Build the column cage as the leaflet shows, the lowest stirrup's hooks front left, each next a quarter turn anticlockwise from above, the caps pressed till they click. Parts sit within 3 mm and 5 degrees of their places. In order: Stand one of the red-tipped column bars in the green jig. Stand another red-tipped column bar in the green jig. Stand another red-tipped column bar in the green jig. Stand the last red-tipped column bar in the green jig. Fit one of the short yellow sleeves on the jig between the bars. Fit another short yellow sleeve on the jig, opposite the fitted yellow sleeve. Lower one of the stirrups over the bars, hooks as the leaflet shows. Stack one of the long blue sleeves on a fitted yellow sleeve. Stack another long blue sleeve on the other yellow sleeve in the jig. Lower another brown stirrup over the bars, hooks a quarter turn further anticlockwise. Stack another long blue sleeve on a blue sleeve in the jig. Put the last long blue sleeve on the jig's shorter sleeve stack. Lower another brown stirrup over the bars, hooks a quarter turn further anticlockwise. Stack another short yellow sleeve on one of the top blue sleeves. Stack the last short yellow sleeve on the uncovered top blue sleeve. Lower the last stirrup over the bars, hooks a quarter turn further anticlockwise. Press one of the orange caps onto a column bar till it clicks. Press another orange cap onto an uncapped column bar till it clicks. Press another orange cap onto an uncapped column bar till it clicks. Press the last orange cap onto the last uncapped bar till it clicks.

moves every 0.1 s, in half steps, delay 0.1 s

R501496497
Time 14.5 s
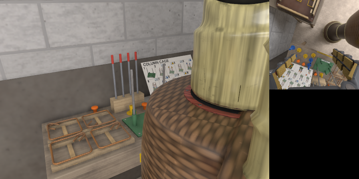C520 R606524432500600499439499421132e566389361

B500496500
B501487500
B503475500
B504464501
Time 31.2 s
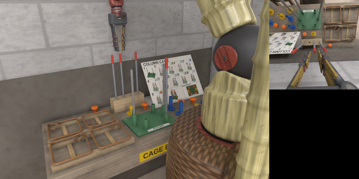C520 R480534512500600500411500454027e527443420

hold
R499508498
R497528499
R497550499
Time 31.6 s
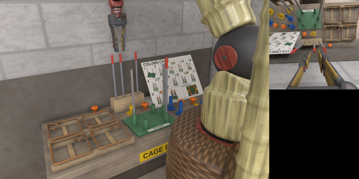C520 R480535513500600500411500454027e526443421

R499560496
R501552497500500500473
R500540496
R500522496
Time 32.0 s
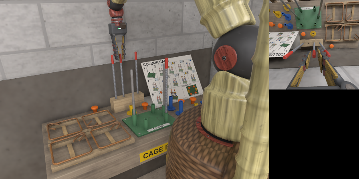C520 R479547513501600499411500454027e525446423

R500508496
hold
hold
hold
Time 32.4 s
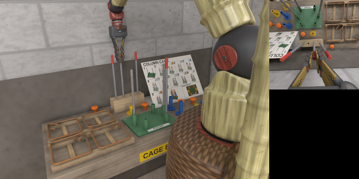C520 R479549513500600499411500454010e525447423

hold
R500460496
R500420496
R500374496
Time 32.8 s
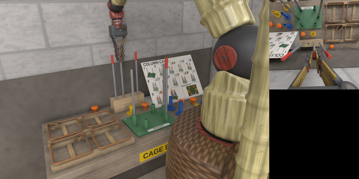C520 R479546513501600499411500454010e525447423

R506362487
R517368461
R532394428
R547432394
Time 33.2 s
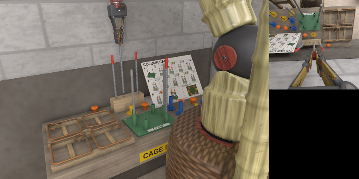C520 R481521508500600500411500454010e528439417

R555460376
R558486368
R558496368
R559502370
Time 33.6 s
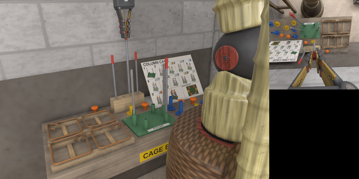C520 R492515484500600501411500454010e539424396

R559504370
R558512372
R554526378
R544544399
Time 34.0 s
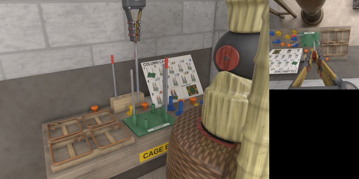C520 R502517462500600501411500454010e550416373

R532556428
R517556461
R507546484
R503524497
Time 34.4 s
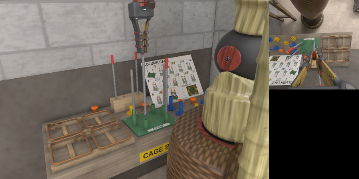C520 R509529446500600500411500454010e555415364

hold
hold
hold
hold
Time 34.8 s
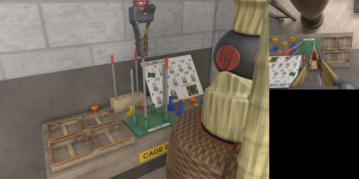C520 R509531446500600499411500454010e555415365

R500500500
R501506502
R503508501
R504508499
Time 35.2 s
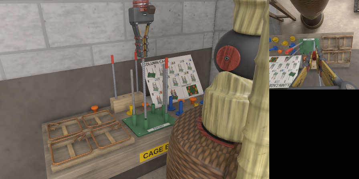C520 R509533446501600499411500454010e554415365

R504508499
R501508497
hold
R501502497
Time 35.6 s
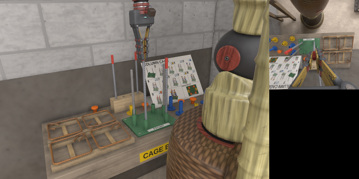C520 R509535446500600499411500454010e554416366

hold
R502502499
hold
R501496497
R500488496
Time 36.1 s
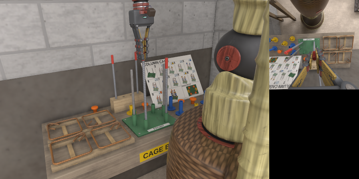C520 R509535446501600499411500454010e554416366

R502482495
hold
hold
hold
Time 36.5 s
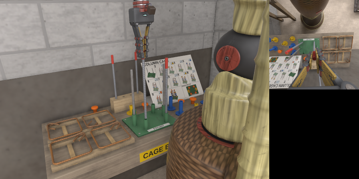C520 R509533446500600499411500454010e554415365

hold
hold
R500494500
R501496502
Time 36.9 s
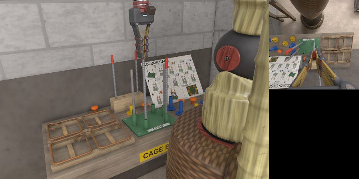C520 R509533446501600499411500454010e554415365

R501500502
R502506499
R501508497
R501508497
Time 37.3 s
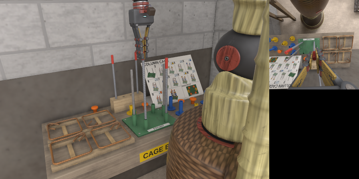C520 R509534446501600499411500454010e554416366

R502504499
hold
hold
hold
